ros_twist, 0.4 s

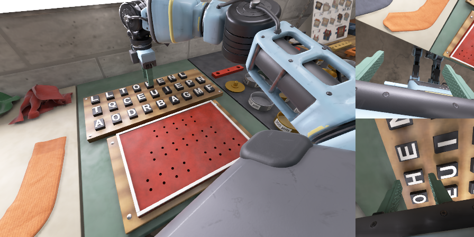R 680 -261 855, 0 -1 -100, -98 19 0, 50. L 378 210 1134, 0 0 -100, 0 -100 0, 110. Base. Head -38 48. Camera 217 -48 1170, 53 -41 -74, -61 -79 0

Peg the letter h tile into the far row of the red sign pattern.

right_twist: {linear: {x: 0.001, y: 0.002, z: -0.023}, angular: {x: 0.00, y: 0.00, z: -0.01}}
right_gripper: {position: 0.050}
left_twist: {linear: {x: 0.000, y: 0.000, z: 0.000}, angular: {x: 0.00, y: 0.00, z: 0.00}}
left_gripper: {position: 0.110}
cmd_vel: {linear: {x: 0.000, y: 0.000}, angular: {z: 0.000}}
head: {pan: 0.00, tilt: 0.00}
